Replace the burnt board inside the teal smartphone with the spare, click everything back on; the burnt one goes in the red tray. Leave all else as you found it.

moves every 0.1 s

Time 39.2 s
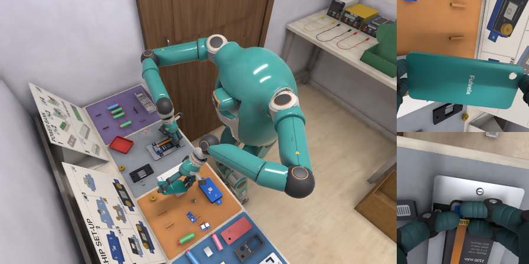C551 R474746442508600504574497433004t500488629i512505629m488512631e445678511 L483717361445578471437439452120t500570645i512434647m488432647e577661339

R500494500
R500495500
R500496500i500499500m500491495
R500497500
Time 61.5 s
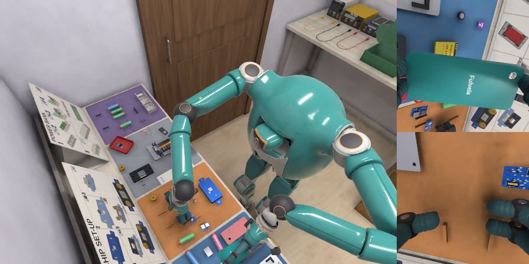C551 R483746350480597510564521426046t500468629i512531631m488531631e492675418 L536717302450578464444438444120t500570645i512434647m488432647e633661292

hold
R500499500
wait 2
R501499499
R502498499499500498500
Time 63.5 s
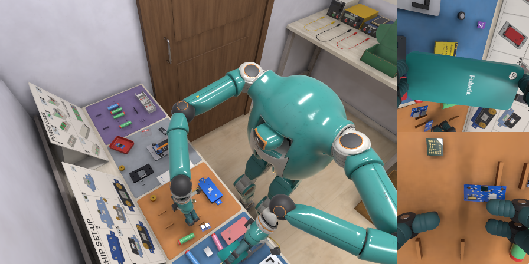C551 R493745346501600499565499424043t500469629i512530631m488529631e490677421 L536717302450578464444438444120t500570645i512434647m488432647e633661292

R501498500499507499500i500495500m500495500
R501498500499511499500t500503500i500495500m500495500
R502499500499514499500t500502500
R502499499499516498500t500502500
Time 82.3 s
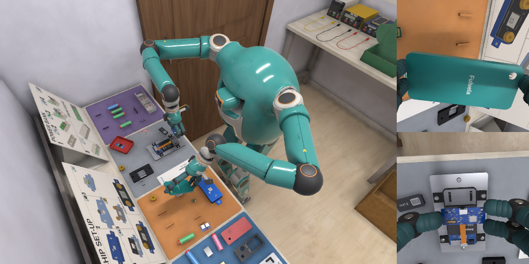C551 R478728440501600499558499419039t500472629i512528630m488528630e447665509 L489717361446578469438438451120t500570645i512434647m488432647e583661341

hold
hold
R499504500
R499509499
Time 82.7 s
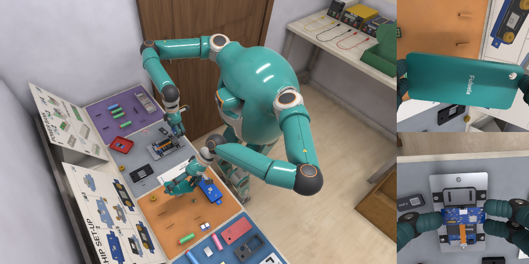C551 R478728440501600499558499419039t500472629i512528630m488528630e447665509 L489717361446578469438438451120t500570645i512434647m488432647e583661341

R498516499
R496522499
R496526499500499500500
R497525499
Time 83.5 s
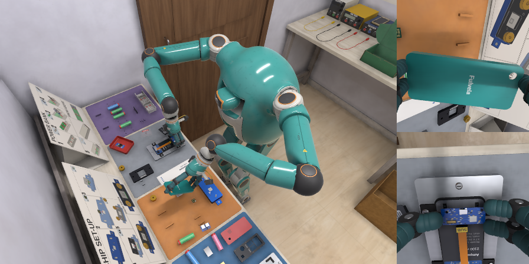C551 R476744439502600500559499419039t500472629i512528630m488528630e447674508 L489717361446578469438438451120t500570645i512434647m488432647e583661341

hold
hold
hold
R500501501
R499502502499500501500
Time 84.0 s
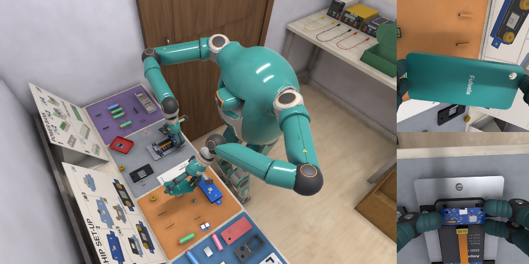C551 R476745439502600500559499419039t500472629i512528630m488528630e447675508 L489717361446578469439438451120t500570645i512434647m488432647e583661341

R499503502
R499503502
hold
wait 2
R500501500
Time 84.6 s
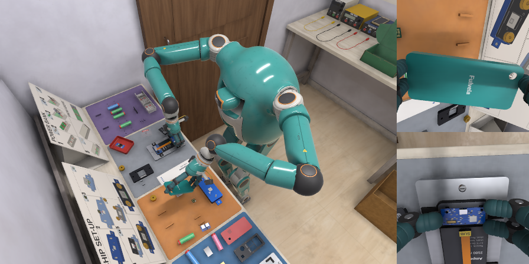C551 R476746440501600499559499419039t500472629i512528630m488528630e447675509 L489717361446578469438439451120t500570645i512434647m488432647e583661341

R500502500
R501503500
R500503500
R500502500
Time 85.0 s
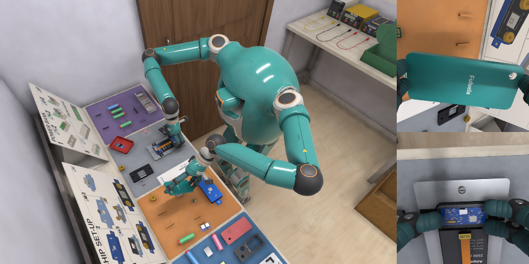C551 R476747440501600499559499419039t500472629i512528630m488528630e447676509 L489717361446578469438439451120t500570645i512434647m488432647e583661341

R500501500
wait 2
Rt500502500i500499500m500499500
Rt500500501i500499500m500499500
Rt500498500i500502500m500502500
Rt500497500
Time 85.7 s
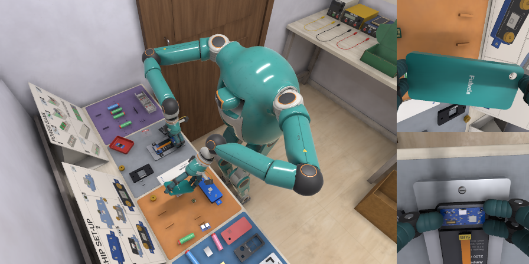C551 R476747440501600499559499419039t500472630i512528630m488528630e447676509 L489717361446578469438439451120t500570645i512434647m488432647e583661341

hold
hold
Rt500499500m500501500
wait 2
R500499500
R500496500
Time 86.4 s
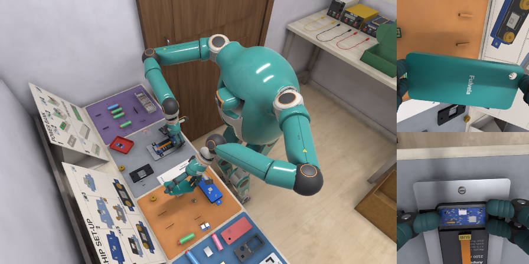C551 R476747440501600499559499419044t500469629i512530630m488530631e447676509 L489717361446578469438439451120t500570645i512434647m488432647e583661341

R500492500t500499500
R500491500
R500493500
R500495500
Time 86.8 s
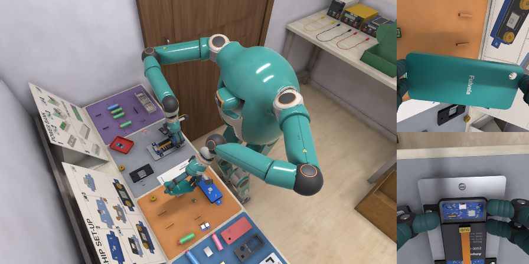C551 R476744440501600499559499419045t500468629i512530630m488530631e447674509 L489717361446578469439438451120t500570645i512434647m488432647e583661341

Ri500501500
hold
hold
R499500499500498499500t500510500i500492500m500492500
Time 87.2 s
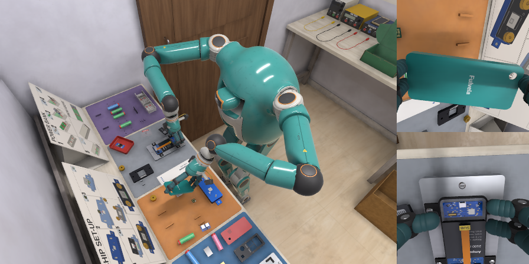C551 R476743440501600499560499420045t500468629i512530630m488530631e447674509 L489717361446578469438439451120t500570645i512434647m488432647e583661341

R498499498501496498500t500513500i500488500m500488500
R496499497502493498500t500512500i500488500m500488500
R495498496502490498500t500508500i500490500m500493500
R494499496502489497500t500505500i500495500m500495500
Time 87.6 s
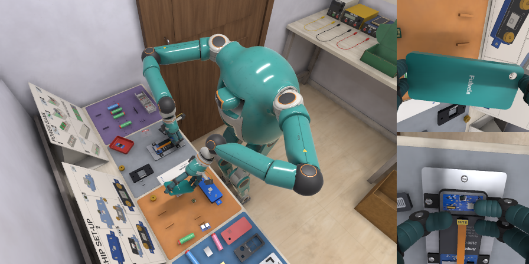C551 R474742438504600502569498428019t500482630i512518630m488518631e447674508 L489717361446578469438439451120t500570645i512434647m488432647e583661341

R495500496502490497500t500494500i500499500m500499500
R496501497501493498500t500499498i500496498m500494498
R497501498501496498500t500502500i500499500m500498500
R499501500500498499500t500505498i500497499m500497499
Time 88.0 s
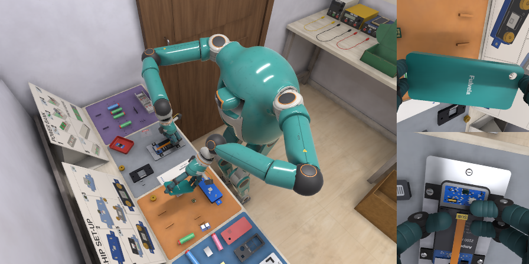C551 R472743437507600504575497434017t500480629i512515630m488515630e447674506 L489717361446578469438439451120t500570645i512434647m488432647e583661341

R500501500t500503501i500500501m500500501
Rt500503499i500498499m500497499
Rt500506497i500495498m500494498
Rt500500501i500501501m500501501
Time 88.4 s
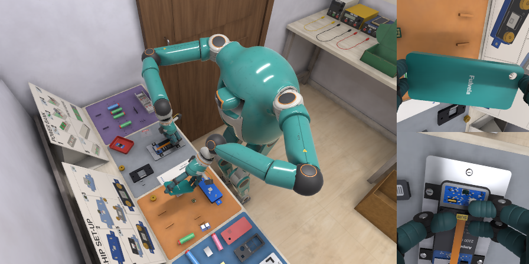C551 R472743437507600504576497435008t500487627i512512629m488511629e447674507 L489717361446578469438439451120t500570645i512434647m488432647e583661341

Rm500503501
Ri500503502
hold
hold
R500502500
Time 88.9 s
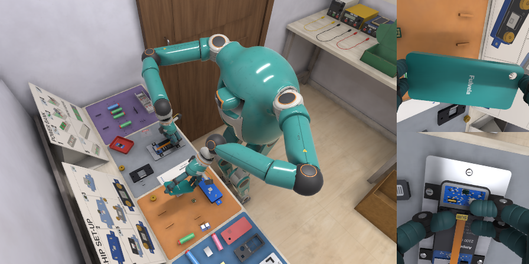C551 R472743437507600504576497435014t500484630i512515631m488515630e447674507 L489717361446578469438439451120t500570645i512434647m488432647e583661341

R499503500501500500500
R499504500
R500505500
R500506500
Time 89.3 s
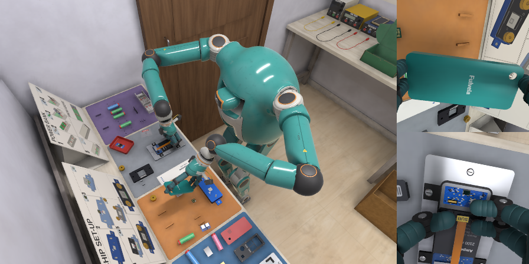C551 R472745437507600505576497434014t500484630i512515631m488515630e448675506 L489717361446578469438439451120t500570645i512434647m488432647e583661341

R500505500e500499500
R500503500
R500501500
hold
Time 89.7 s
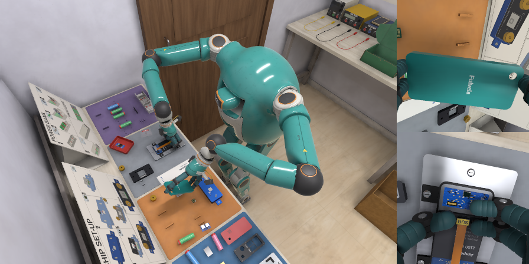C551 R472746437507600505576497435014t500484629i512515631m488515630e448675506 L489717361446578469438439451120t500570645i512434647m488432647e583661341

hold
Rt500506500i500495500m500495500
hold
Ri500495500
Rt500499500i500495500m500500501
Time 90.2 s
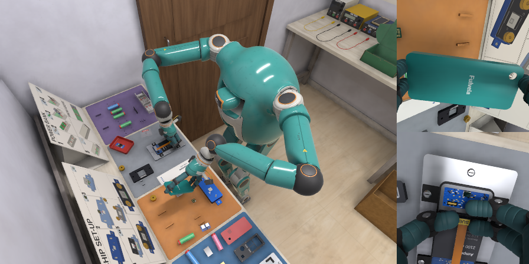C551 R472746437507600505576498434007t500488630i512511631m488513631e448675506 L489717361446578469438439451120t500570645i512434647m488432647e583661341

Ri500495500
Ri500495500
Rt500502499i500499499m500498499
Rt500504498i500499498m500497499
Rt500505498i500499498m500496499
hold
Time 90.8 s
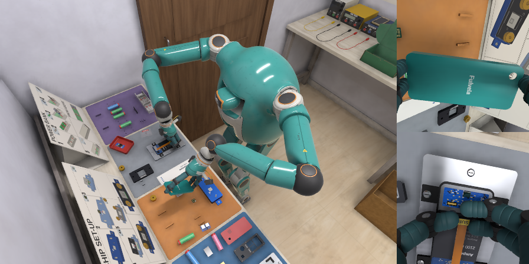C551 R472746437507600504576497435004t500488630i512505629m488513631e448675506 L489717361446578469438438451120t500570645i512434647m488432647e583661341

hold
R500500500
R500499500
R500495502
R501492504
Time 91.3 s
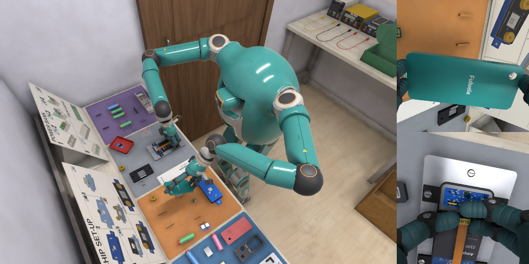C551 R472746437507600505576497435004t500488630i512505629m488513631e448675506 L489717361446578469438439451120t500570645i512434647m488432647e583661341

R502493507500501500500m500494497
R503496511500502500500
R503499511
R502502507
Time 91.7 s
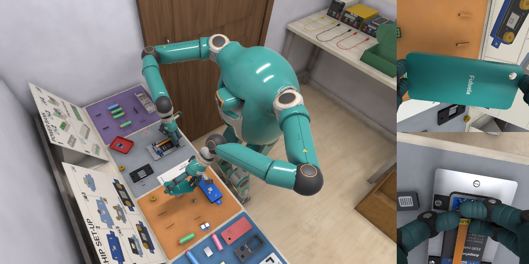C551 R473743442507600504574497433004t500488629i512505629m488513632e447673510 L489717361446578469439438451120t500570645i512434647m488432647e583661341

R501503503
hold
hold
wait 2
R500501500499501500500
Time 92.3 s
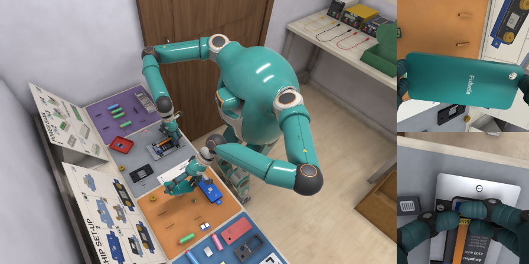C551 R473744442507600504574497433004t500488629i512505629m488513632e447674511 L489717361446578469439438451120t500570645i512434647m488432647e583661341

R499503500498501500500
R499504501497501500500m500493496
R499505501496501499500
R499505500497501499500
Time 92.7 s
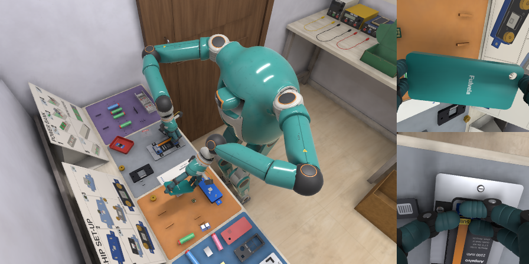C551 R473746443508600499573494432004t500488630i512505629m488513631e447675513 L489717361446578469438438451120t500570645i512434647m488432647e583661341

R500505500498500500500
R500503500
R500502501
hold
Lt500487503m500509502
hold
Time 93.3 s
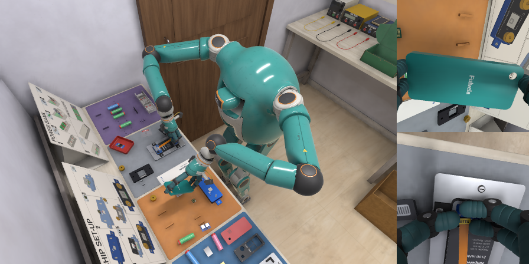C551 R473746442508600498573493432004t500488629i512505629m488513631e447676514 L489717361446578469438439451120t500570645i512434647m488432647e583661341

hold
Rt500502499m500497498
Rt500500501m500499500
Rt500498500i500502500m500501500
Rt500497500i500503500m500503500
Rt500495500i500505500m500505500
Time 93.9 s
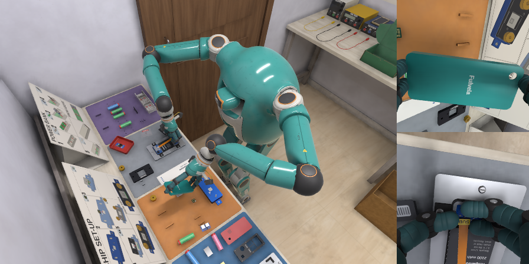C551 R473747442508600498573493432007t500487629i512507629m488514631e447676515 L489717361446578469438439451120t500570645i512434647m488432647e583661341

R500501500t500494501i500509501m500506500
Rt500494501i500508501
Ri500506501m500502500
Ri500505502
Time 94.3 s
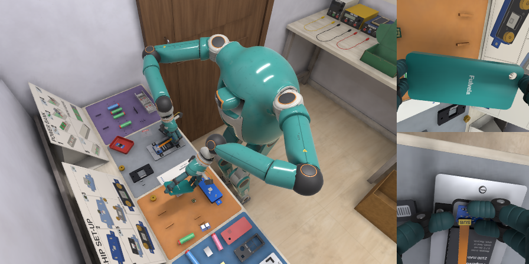C551 R473747443508600498573493432016t500483629i512512629m488519631e447676514 L489717361446578469438438451120t500570645i512434647m488432647e583661341

Ri500506502
hold
Ri500507503
R501499499i500508503
R500497499
R498495498500502500500i500509504
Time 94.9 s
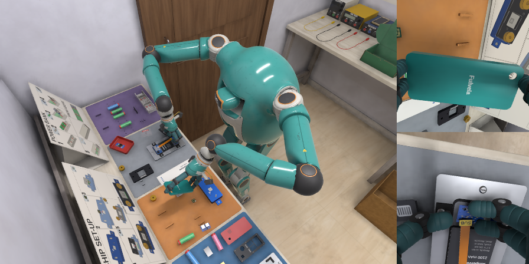C551 R473746443508600498573493432018t500481629i512513629m488519631e447675515 L489717361446578469438439451120t500570645i512434647m488432647e583661341

R494494496500504501500t500501501i500509504
R487494494501507503500t500501500
R480495494502510504500t500502500i500500499m500498500
R479497494502511504500i500496498
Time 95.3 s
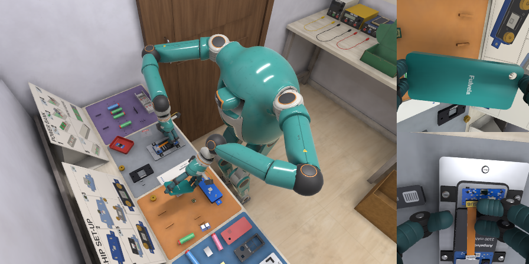C551 R467744441504600499566497425021t500482630i512521633m488519631e447674513 L489717361446578469439438451120t500570645i512434647m488432647e583661341

R483499495501509504500i500495498m500498500
R488501497501506503500
R494502498
R498501499500501500500
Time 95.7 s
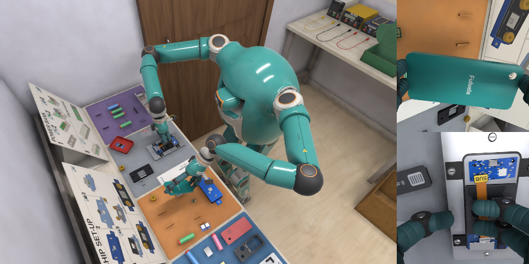C551 R462744439500600501559500419017t500483630i512517631m488517631e447673511 L489717361446578469439438451120t500570645i512434647m488432647e583661341

hold
hold
hold
R500499500t500500499i500499499m500499499
R500497500t500504497i500496498m500496498
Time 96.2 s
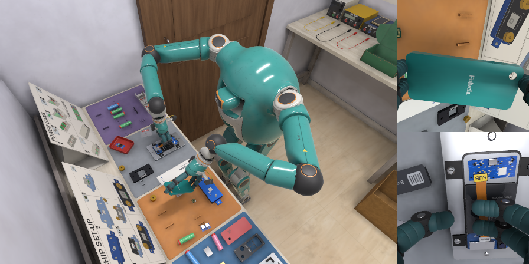C551 R462744439501600501558500419017t500483630i512517631m488517631e447673511 L489717361446578469438438451120t500570645i512434647m488432647e583661341

R500495500t500501499i500498499m500498499
R500495500t500505497i500496498m500496498
Rt500498501i500501501m500501501
Rt500502500i500498500m500498500
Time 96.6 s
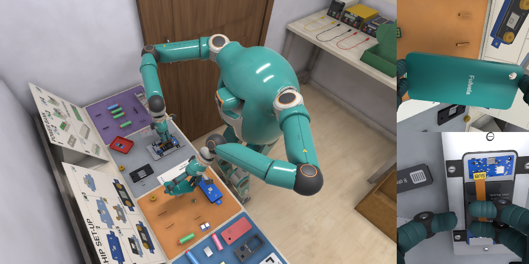C551 R462742439501600500558500419012t500485628i512514629m488514629e447673512 L489717361446578469439438451120t500570645i512434647m488432647e583661341

Rt500498502i500502502m500501502
Ri500501501m500501501
hold
R501500500500499500500
R503500501500498500500
R506500501501496499500
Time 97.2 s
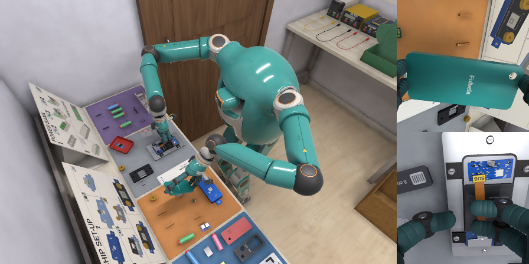C551 R463742439501600501560500420014t500484629i512515630m488515631e447673512 L489717361446578469438439451120t500570645i512434647m488432647e583661341

R508500502501494499500
R510500502501493498500
R511500503501492498500
R512501503501491498500e500497498
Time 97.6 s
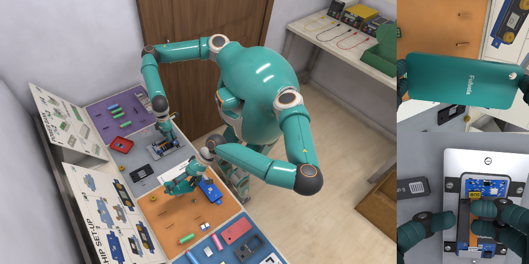C551 R467742440503600502568500426014t500484629i512515630m488515631e447673511 L489717361446578469438439451120t500570645i512434647m488432647e583661341

R511501502501491498500
R511500502501492498500
R511501503501493498500
R508502502501494498500
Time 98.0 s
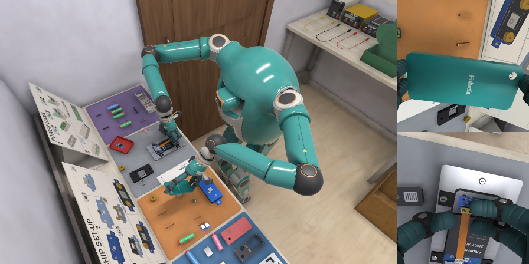C551 R472743442505600504576499436014t500484629i512515630m488515631e447672510 L489717361446578469438439451120t500570645i512434647m488432647e583661341

R505503501501496499500
R503503500500498499500
R502502500500499499500
hold
hold
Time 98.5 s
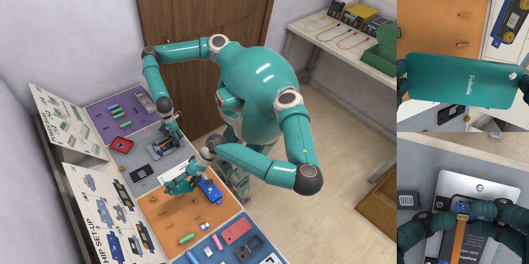C551 R473744442507600505579498439014t500484629i512515631m488515631e447673510 L489717361446578469439438451120t500570645i512434647m488432647e583661341

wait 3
R500502500
R500504500
R500506500
R500507499
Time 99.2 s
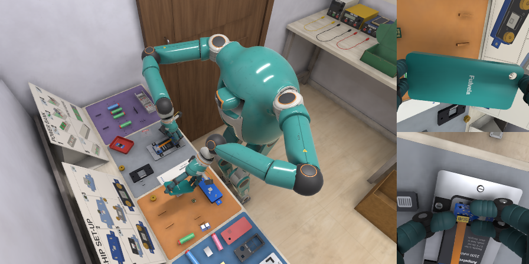C551 R473745442507600505579498439014t500484629i512515630m488515631e447674509 L489717361446578469438439451120t500570645i512434647m488432647e583661341

R500506500
R500503500
hold
hold
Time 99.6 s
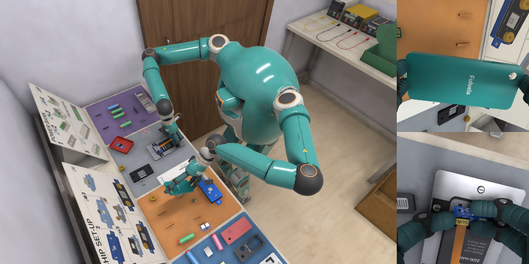C551 R473747442507600505579498439014t500484629i512515630m488515630e447675509 L489717361446578469439438451120t500570645i512434647m488432647e583661341

hold
hold
Rt500503500i500497500m500497500
Rt500505500i500495500m500495500
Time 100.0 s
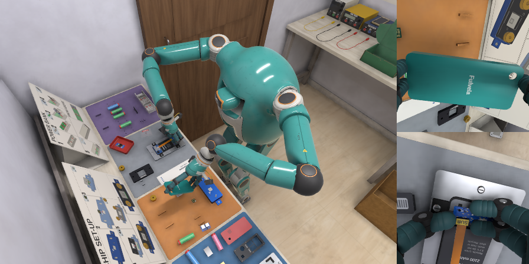C551 R473747442507600505579498439013t500485629i512514630m488515630e447675509 L489717361446578469438439451120t500570645i512434647m488432647e583661341

Rt500502500
Rt500499500i500495500m500495500
Ri500495500m500501500
Ri500495500m500501500
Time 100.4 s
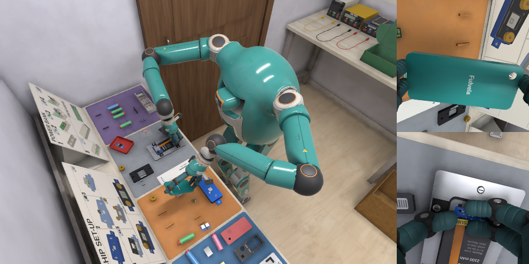C551 R473747442507600505579498439007t500486629i512510631m488511631e447675509 L489717361446578469438439451120t500570645i512434647m488432647e583661341

Ri500495500
Rt500502500i500499499m500498500
Rt500504499i500499498m500496499
Ri500499498m500495499
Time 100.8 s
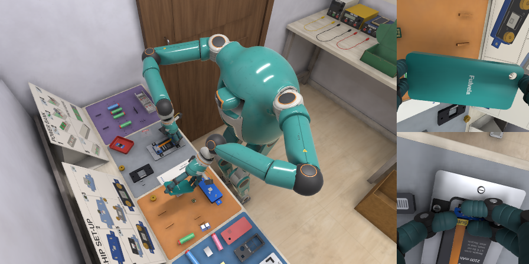C551 R473747442507600505579498439006t500486629i512506630m488511630e447675509 L489717361446578469438438451120t500570645i512434647m488432647e583661341

Rt500504498
Rt500503499m500496499
hold
hold
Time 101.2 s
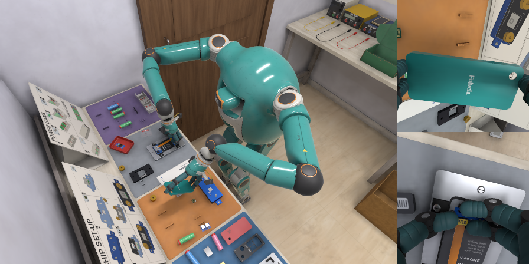C551 R473747442507600505579498439004t500487629i512506629m488511631e447675509 L489717361446578469438438451120t500570645i512434647m488432647e583661341

R500500500
R500499500
R500496501
R500493501500501500500t500502499
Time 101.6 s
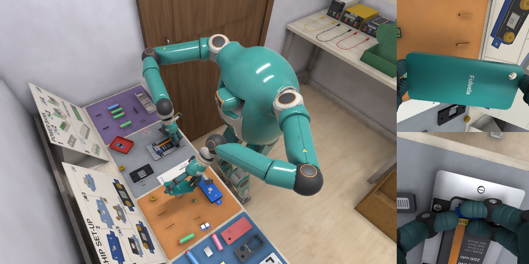C551 R473746442507600505579498439004t500487629i512505629m488511631e447675509 L489717361446579469438439451120t500570645i512434647m488432647e583661341

R501492501499504500500i500501501
R501494501499505500500
R500498501500504500500t500501499
R500500501500503500500
